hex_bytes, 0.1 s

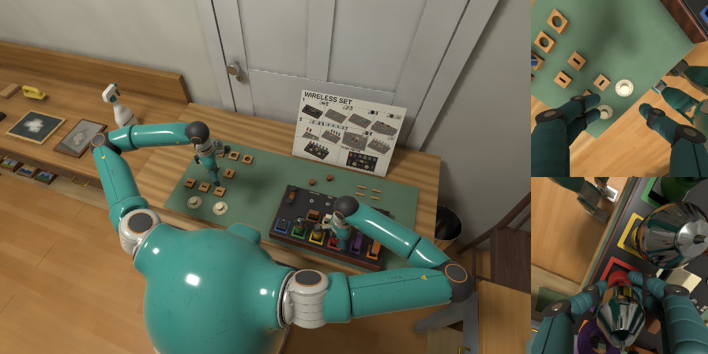R 168 1014 420, 0 100 2, -17 -2 99, 25, tips 0 -23 145, 12 19 147, -12 19 146. L -264 904 636, 0 100 -1, 33 -1 -95, 52, tips 0 36 146, 12 -34 147, -12 -34 147. Base. Camera 1118, -7 82 56, 100 8 0

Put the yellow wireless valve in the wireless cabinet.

800800800800800800C528007E88048008188038008188028567228038137EF601966800800800800800800800800800800800800
